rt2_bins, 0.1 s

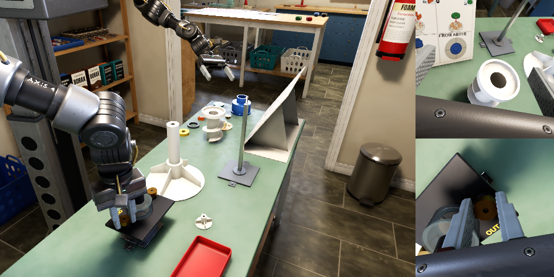R 397 -443 845, 0 0 -100, -74 -67 0, 27. L 550 246 985, 53 -74 -41, -76 -63 17, 110. Base. Camera 649 -891 1356, -11 86 -51, 99 14 2

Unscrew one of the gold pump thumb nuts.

0 128 127 128 128 128 94 158 128 128 128 128 128 128 0 128 128 128
